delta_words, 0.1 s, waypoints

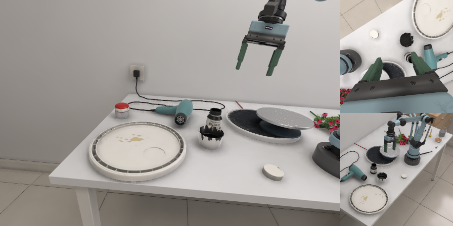R 257 62 517, -17 97 -15, -92 -10 37, 78. Camera 1085, 2 40 92, 100 -6 0

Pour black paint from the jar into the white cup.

R right 6 down 43 away 51 tipnear 4 cw 19 tipleft 1
